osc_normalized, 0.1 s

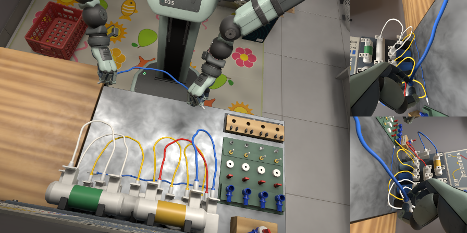R 465 -191 231, 42 -22 -88, 66 74 13, 2, tips 14 29 89, 16 48 91, 5 38 52, -8 36 47. L 465 132 201, 38 32 -87, -68 73 -2, 3, tips 15 -28 90, 15 -48 91, 6 -38 53, -8 -36 46. Base. Camera 860 40 956, -41 2 -91, -17 98 10

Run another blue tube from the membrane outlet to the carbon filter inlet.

[0.034, 0.023, 0.100, 0.019, -0.007, 0.112, 1.00, 0.000, 0.000, 0.000, 0.000, 0.000, 0.000, 0.000, 0.000, 0.000, 0.000, 0.000, 0.000, 0.034, -0.067, 0.076, -0.013, 0.005, -0.110, 1.00, 0.000, 0.000, 0.000, 0.000, 0.000, 0.000, 0.000, 0.000, 0.000, 0.000, 0.000, 0.000, 0.000, 0.000, 0.000]
